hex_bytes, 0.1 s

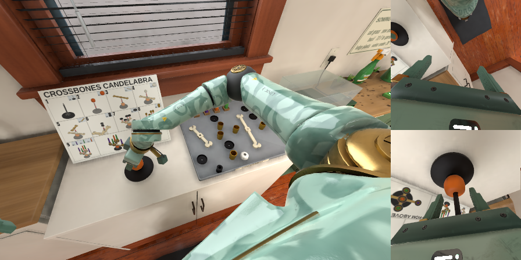R -232 477 283, -47 88 9, -21 -1 -98, 63. L -348 288 -13, 0 100 0, -45 0 -89, 110. Base. Head -37 48. Camera 551, 0 74 67, 100 0 0

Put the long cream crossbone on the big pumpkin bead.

7817F36F580D7FC81C6E7800800800800800800000800800800800800
